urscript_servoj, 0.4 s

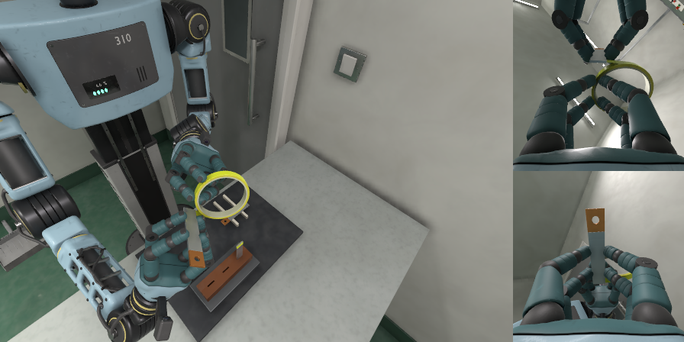R joints 25 7 -9 65 -27 83 -124, 535 -103 394, 8 61 79, 48 67 -57, 14, tips 19 -16 130, 19 14 129, -19 15 130, -19 -15 130. L joints 3 0 -39 121 148 19 154, 502 -54 421, 84 -46 29, 54 64 -55, 1, tips 19 7 130, 19 -10 130, -19 -12 132, -19 5 130. Torso joints 848. Base. Camera 713 -178 730, -43 51 -75, 72 70 6
servoj([0.4446, 0.1137, -0.1634, 1.1345, -0.4784, 1.4411, -2.1634]) # right
rq_move(224) # right
set_thumb([0.019, -0.016, 0.130]) # right
set_index([0.019, 0.014, 0.129]) # right
set_middle([-0.019, 0.015, 0.130]) # right
set_ring([-0.019, -0.015, 0.130]) # right
servoj([0.0519, 0.0021, -0.6732, 2.1151, 2.5888, 0.3372, 2.6955]) # left
rq_move(254) # left
set_thumb([0.019, 0.007, 0.130]) # left
set_index([0.019, -0.010, 0.130]) # left
set_middle([-0.019, -0.012, 0.132]) # left
set_ring([-0.019, 0.005, 0.130]) # left
set_torso([0.848])
set_base([0.000, 0.000, 0.0000])

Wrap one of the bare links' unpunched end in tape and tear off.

servoj([0.4636, 0.1975, -0.2048, 1.1194, -0.5822, 1.4350, -2.1869]) # right
rq_move(255) # right
set_thumb([0.019, 0.000, 0.123]) # right
set_index([0.019, -0.015, 0.113]) # right
set_middle([-0.019, -0.015, 0.112]) # right
set_ring([-0.019, 0.015, 0.112]) # right
servoj([0.1715, 0.1386, -0.7688, 2.1403, 2.5812, 0.4000, 2.5727]) # left
rq_move(255) # left
set_thumb([0.020, -0.012, 0.120]) # left
set_index([0.017, 0.023, 0.105]) # left
set_middle([-0.021, 0.019, 0.113]) # left
set_ring([-0.021, -0.024, 0.110]) # left
